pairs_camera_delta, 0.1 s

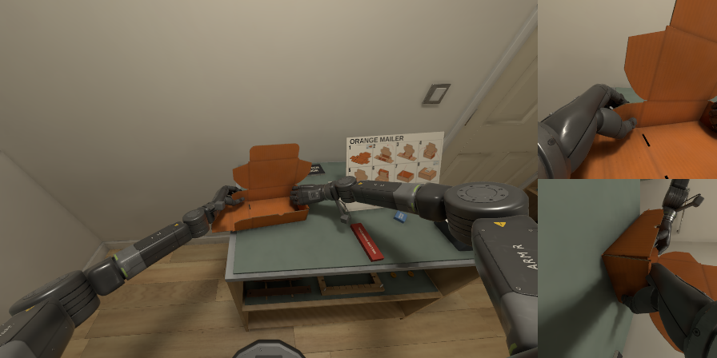R 131 83 770, -19 8 98, -96 18 -20, 3, tips 15 45 123, 21 64 123, 4 63 125, -12 62 121, -28 66 109. L -117 76 750, 67 16 72, 26 86 -44, 7, tips 19 -37 123, 22 -61 126, 3 -57 125, -12 -53 122, -27 -54 109. Base. Head 0 38. Camera 1397, 0 -76 -64

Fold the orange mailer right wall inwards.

R: position x=-1 y=+10 z=+6 rotation rx=+1.7 ry=-1.1 rz=-0.3 grip=-3 thumb thumb_x=+5 thumb_y=+32 thumb_z=-20 index index_x=+0 index_y=-9 index_z=-2 middle middle_x=+1 middle_y=-9 middle_z=-4 ring ring_x=+1 ring_y=-2 ring_z=-1 little little_x=+0 little_y=+0 little_z=+0 | L: position x=-7 y=-3 z=-8 rotation rx=-0.1 ry=+0.1 rz=+0.0 grip=+31 thumb thumb_x=-4 thumb_y=+20 thumb_z=+1 index index_x=+0 index_y=-14 index_z=-1 middle middle_x=+1 middle_y=-14 middle_z=+0 ring ring_x=+0 ring_y=-20 ring_z=+1 little little_x=-1 little_y=-19 little_z=+1 | base forward=+0 left=+0 turn_left=+0.0 | head pan=-0.1 tilt=+0.0
